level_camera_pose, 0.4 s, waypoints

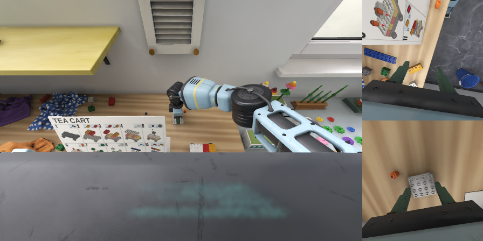R -20 596 408, 0 100 0, 8 0 -100, 62. L -518 497 81, 0 100 0, 0 0 -100, 67. Base. Head 0 57. Camera 621, 0 84 54, 100 0 0
R495649352500600500508500400062 L371624270500600500500500400067 B500500500 E500500

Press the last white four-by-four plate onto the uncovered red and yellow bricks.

R495651352500600500508500400062 E500499
